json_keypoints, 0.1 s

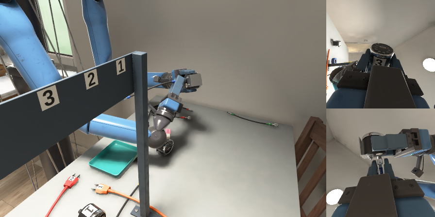R 513 62 275, 11 75 65, -51 60 -61, 22. L 554 84 273, 62 -71 34, -22 25 94, 56. Base. Camera 702 -648 558, -29 83 -48, 94 34 2
{"right": {"points": [500.0, -28.0, 197.2, 524.0, 49.7, 288.0, 502.7, 75.0, 262.3]}, "left": {"points": [480.3, 169.6, 232.2, 545.7, 93.8, 308.6, 562.8, 74.6, 236.8]}, "base": [0.0, 0.0, 0.000]}

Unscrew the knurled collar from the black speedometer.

{"right": {"points": [499.3, -27.8, 196.1, 518.6, 55.9, 280.5, 508.3, 68.0, 268.4]}, "left": {"points": [480.4, 169.4, 232.8, 546.7, 92.2, 304.6, 561.6, 75.4, 241.9]}, "base": [0.0, -0.1, 0.000]}
